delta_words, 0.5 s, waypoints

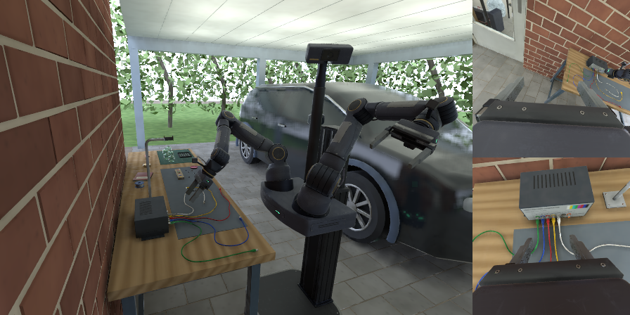R -197 480 1027, -59 78 -23, -37 0 93, 75. L 469 177 704, -77 56 -30, -51 -26 82, 110. Base. Camera 1451, 1 27 96, 100 -2 0

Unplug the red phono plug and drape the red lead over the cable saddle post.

R left 45 down 40 near 28 tipaway 11 tipright 27 close 65 L right 0
